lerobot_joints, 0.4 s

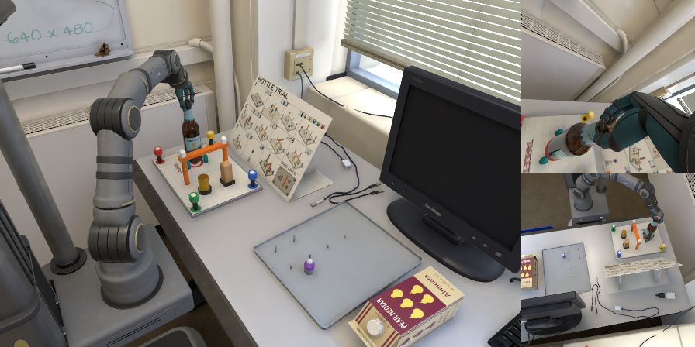R joints -56 24 -9 70 -2 49 8, 417 428 978, 0 0 -100, 74 67 0, 22, tips 12 21 104, 20 55 105, 6 57 105. Torso joints 407. Base. Camera 18 -670 1541, 43 68 -60, 84 -54 -1
{"j1.pos": -56.4, "j2.pos": 24.2, "j3.pos": -8.6, "j4.pos": 69.9, "j5.pos": -1.5, "j6.pos": 49.4, "j7.pos": 8.1, "grip.pos": 27, "thumb_x.pos": 12.2, "thumb_y.pos": 21.4, "thumb_z.pos": 104.3, "index_x.pos": 19.7, "index_y.pos": 55.2, "index_z.pos": 105.2, "middle_x.pos": 5.7, "middle_y.pos": 56.8, "middle_z.pos": 104.8, "t1.pos": 407.3, "forward.pos": 0.0, "left.pos": 0.0, "turn_left.pos": 0.0}

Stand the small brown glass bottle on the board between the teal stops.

{"j1.pos": -56.6, "j2.pos": 23.9, "j3.pos": -8.6, "j4.pos": 72.1, "j5.pos": -1.8, "j6.pos": 47.5, "j7.pos": 8.6, "grip.pos": 9, "thumb_x.pos": 14.2, "thumb_y.pos": 32.4, "thumb_z.pos": 102.3, "index_x.pos": 19.0, "index_y.pos": 49.8, "index_z.pos": 104.2, "middle_x.pos": 5.6, "middle_y.pos": 52.4, "middle_z.pos": 103.2, "t1.pos": 407.3, "forward.pos": -0.1, "left.pos": 0.1, "turn_left.pos": 0.0}
